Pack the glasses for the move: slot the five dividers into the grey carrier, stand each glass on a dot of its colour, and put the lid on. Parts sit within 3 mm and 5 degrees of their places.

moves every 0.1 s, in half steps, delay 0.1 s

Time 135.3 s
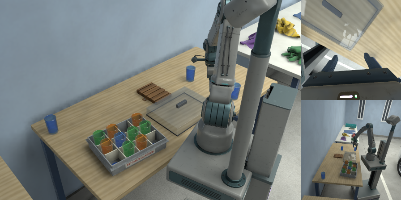C537 R583737591510600498516501599084e578615534

R612514577
R608514577501500496500
R602512570
R584514558
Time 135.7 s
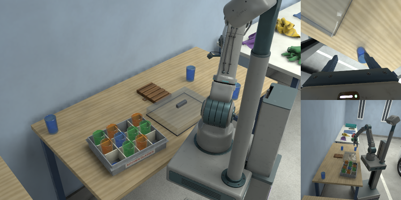C537 R606740606513599497516501599084e588624544

R557518541
R532524524
R514530511
R506526505
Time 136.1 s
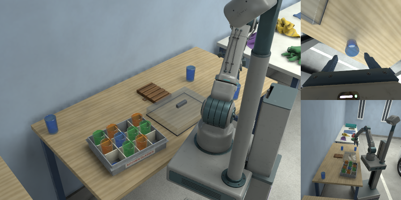C537 R617744614513599498516500599084e593630550

R502514501
hold
hold
hold
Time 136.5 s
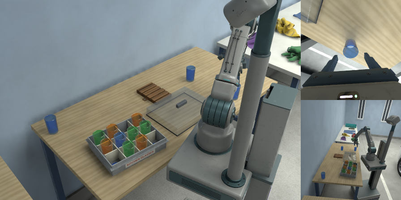C537 R617747614513599498516500599084e593631551

hold
R500510500498500499500
R500524500
R500538500
R500544500
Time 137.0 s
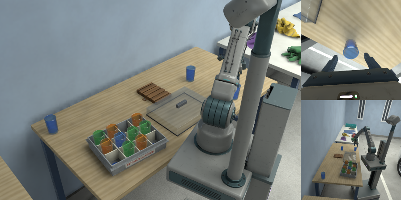C537 R617750614514599497516500599084e593633553

R500540500
R499530502
R500516500
R500506500
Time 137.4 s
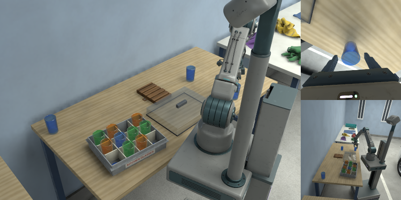C537 R617757614514599497516501599084e594637556

hold
hold
hold
R500500500500500500466
hold
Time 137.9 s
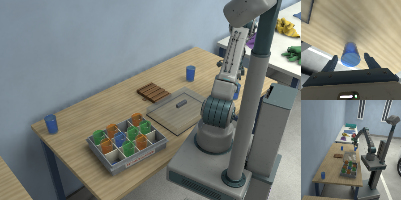C537 R617757614514599497516500599069e594637556

hold
hold
R500490497
R500472497500500500493
R500440500
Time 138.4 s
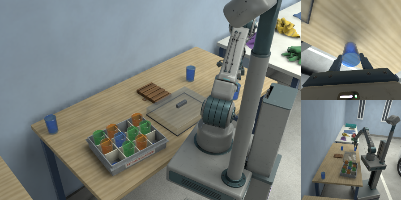C537 R617756614514599497516501599055e594636555

R499404502
R487386498
R464386491
R432410484e465450451
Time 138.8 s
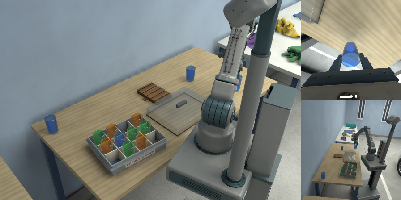C537 R616737614514599498516500599055e590625546

R397442477
R376472471
R365490470
R361498468
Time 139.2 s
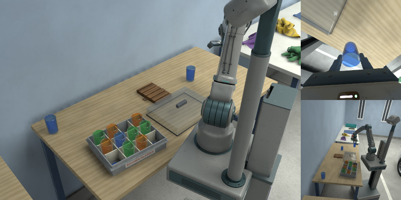C537 R595727609514599498516500599055e579618538

R361500468
R360500467
R361500468
R362500463
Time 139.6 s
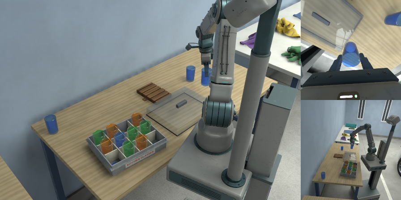C537 R566727603514599498516500599055e568615535

R365498460
R369500448
R376500436
R383500419
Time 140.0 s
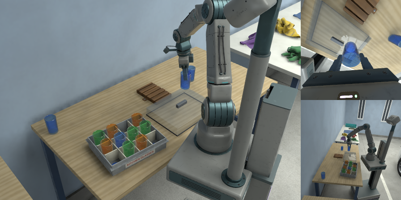C537 R539727594514599497516500599055e558614532

R396498406
R412498391e479484454
R428498380e487480448
R445498371
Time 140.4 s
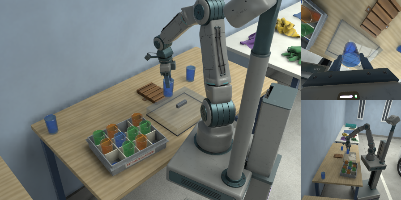C537 R518727574514599498516500599055e553610523

R457498365
R465500361
R471500360
R474500365
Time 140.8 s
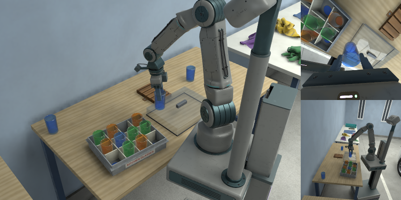C537 R510727546514599498516500599055e552606509

R476498369
R481504390499500502500
R485514421
R489526454
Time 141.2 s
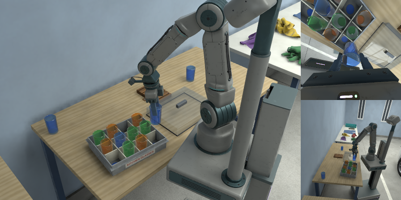C537 R505728522514599499516499599055e552605501

R494534478
R497528490
R500514497
hold
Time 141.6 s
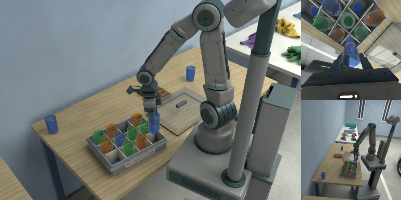C537 R504733517514599498516500599055e548606505

hold
hold
hold
R500516500
R500538500
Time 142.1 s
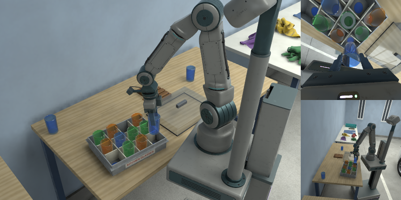C537 R504734517514599498516500599055e548606506

R500568500
R500586500
R501582498e429540561
R500564500
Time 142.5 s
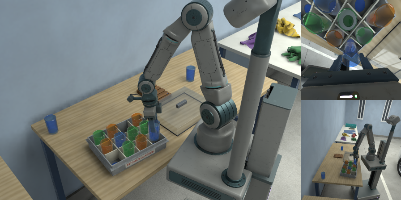C537 R504748517514599498516500599055e535613518

R500540500
R500524500
R500510500
hold
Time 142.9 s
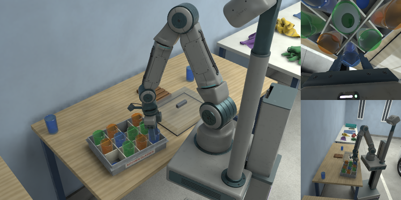C537 R504756517514599497516500599055e528616521

hold
R500500500
hold
hold
R500500500500500500514
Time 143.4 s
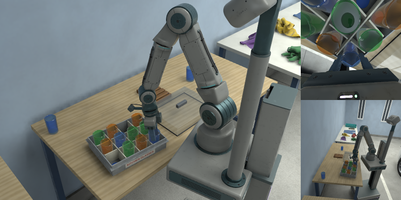C537 R504756517514599498516500599055e528616521

hold
hold
hold
R500492500
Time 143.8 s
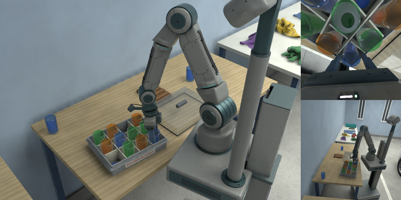C537 R504756517514599498516500599069e528616521

R500476500
R502452504
R504428508
R513430530
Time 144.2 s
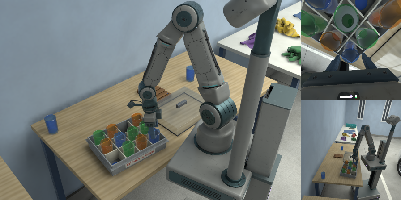C537 R505747518514599498516500599069e537611517

R523454560500504500500
R534480591500508503516
R543494615502510504500
R547498626504514505500
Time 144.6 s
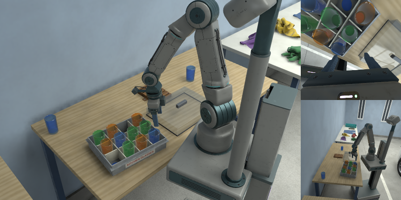C537 R511741534512599498520500598085e547609516

R549500630504516505500
R549500630504516505500
R549500630505518506500
R548500629505520506500e533518555
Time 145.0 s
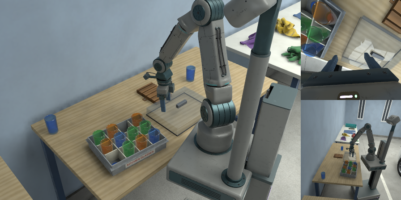C537 R521741560507600499531499595085e553611525

R547500631505520506500
R548500632504520508500
R548500632506520509500
R548502629507522508500
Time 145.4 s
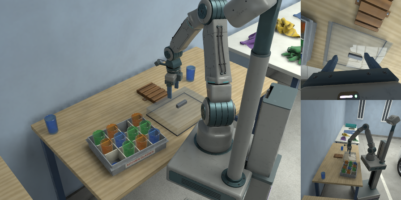C537 R530741587501600501545499589085e560616537

R548502629507522508500
R546500628507522508500
R548498629504520508500
R547500631504520508500
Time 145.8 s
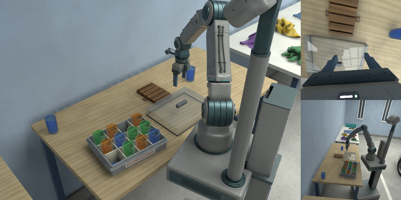C537 R540741613496600504558499581085e566624550

R547500631505518506500
R548500629505516506500
R548500629505516506500e530572563
R547500626504514505500
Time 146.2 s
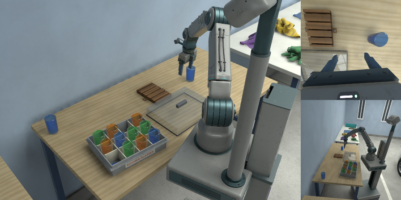C537 R550741640492599507568500574085e572637563

R544500621505512504500
R535504597503508502500
R523512565
R514520538502502501500
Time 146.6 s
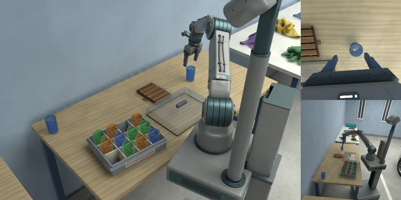C537 R558742660491599509572501569085e574653573

R504526521
R501524508
R500514503
hold
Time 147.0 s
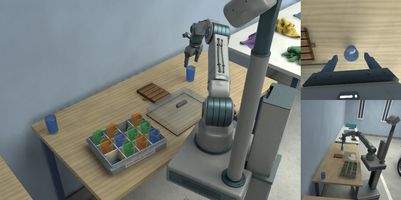C537 R559747663490599509572500569085e574658576

hold
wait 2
R499510502
R499522502
R499538502
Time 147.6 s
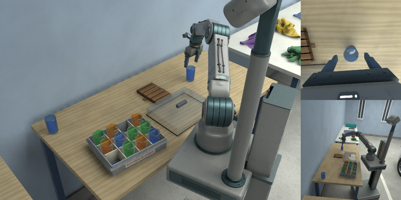C537 R559748663490599510572500569085e574659576

R500544500
R500542500
R500530500
R500516500
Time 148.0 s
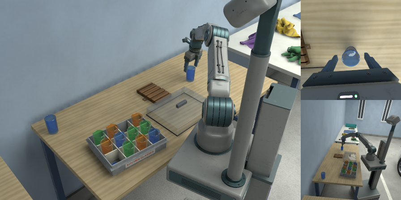C537 R559756664490599510572500569085e574663578

hold
R500500500
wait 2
R500500500500500500465
hold
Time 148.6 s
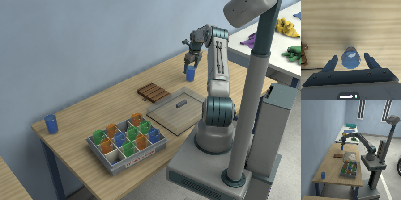C537 R559758664490599510572500569085e574664578

hold
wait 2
R500498500500500500493
R500490500500500500504
R500474500
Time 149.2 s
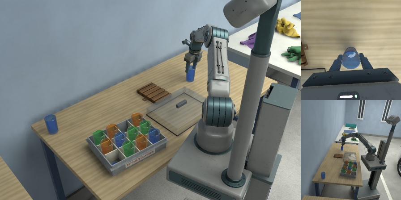C537 R559758664490599510572500569054e574663578

R500446500
R500414500
R494390491
R484384475
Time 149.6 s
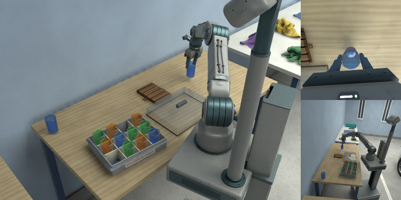C537 R559745664490599510572500569054e574656575

R466404452500498500500
R447436425500494500500
R432466404500490500500e490414437
R425486393500486500500
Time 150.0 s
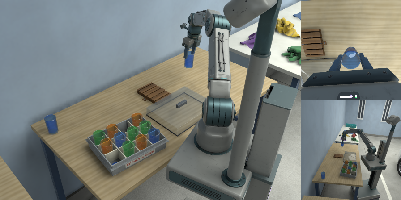C537 R551728652490599510571500571054e571638563

R423496389498484499500
R421500390497484500500
R419498388497484500500
R422498388500482500500
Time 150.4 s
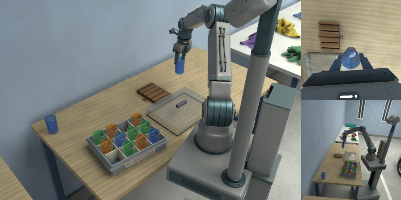C537 R535727630489599509562500578054e566625551

R423498386500480500500
R422498388500478500500
R423500389497480500500
R422500388497480500500
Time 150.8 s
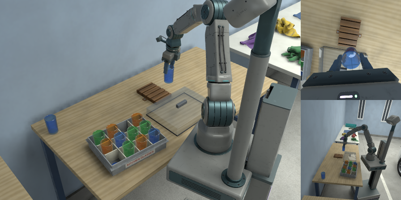C537 R519727607488599508551499586054e560617539

R422498388499480502500
R421498390500478500500e480480457
R423498389500478500500
R422500391500480500500
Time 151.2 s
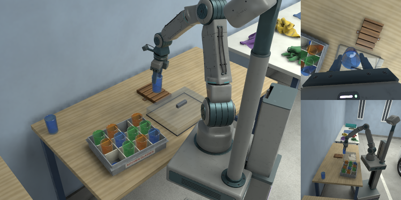C537 R503727584488599505537500593054e556613530

R422498388500482500500
R420498387500482500500
R422500388497484500500
R422500391497486500500
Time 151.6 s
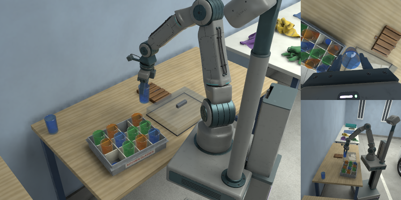C537 R487727561487599504525499597054e549611522

R427500394499488502500
R432500404500490500500
R447506425500492500500
R465516451
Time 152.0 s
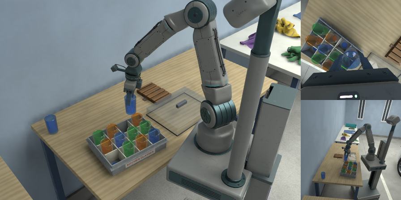C537 R472727541487599503517500599054e541611519

R482524474499498502500
R492530487
R496528495
hold
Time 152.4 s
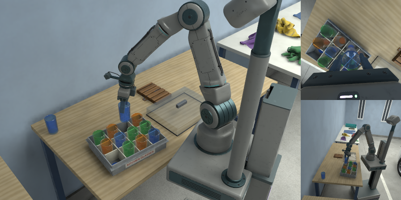C537 R468733535486599502516500599054e537613521

hold
hold
hold
hold
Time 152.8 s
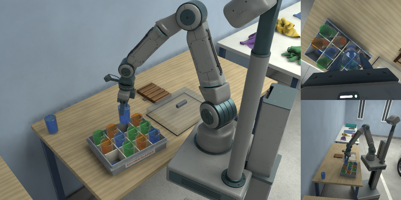C537 R468734535486599502516500599054e537613521

R500516500
R500538500
R499568502
R499586502
R501582498
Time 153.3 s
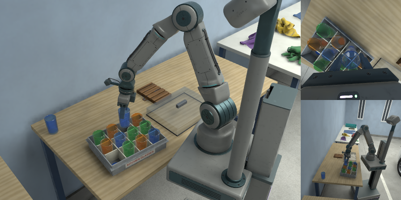C537 R468743535486599502516500599054e529618525

R501564498e457530520
R500540500
R502526501
hold
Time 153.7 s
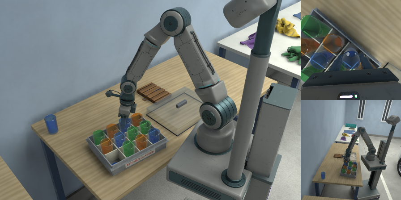C537 R468755535486599502516501599054e522623528

R501502498
hold
hold
hold
R500500500500500500515
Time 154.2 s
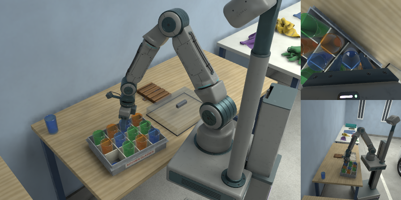C537 R468756535486599502516501599054e522623528

hold
hold
hold
R500490500
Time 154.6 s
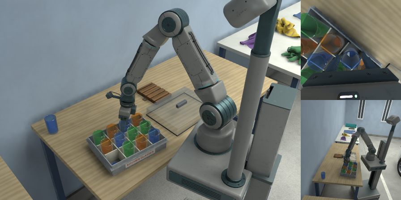C537 R468756535486599502516501599069e521623528

R500472500
R497448500
R492426501
R465426503502500501500
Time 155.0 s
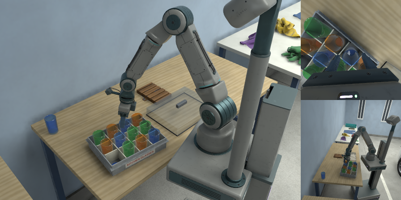C537 R467747535486599502516500599069e528619526

R427450507501500506500
R390480509500500510515
R366496514502500514500
R355498513503500520500
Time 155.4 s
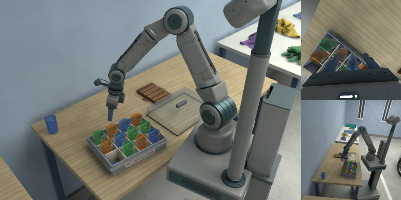C537 R447740538480598503516500599084e522622527

R350498512505500524500
R349498514503500525500
R348498515503498525500
R348498515503500525500e432568511
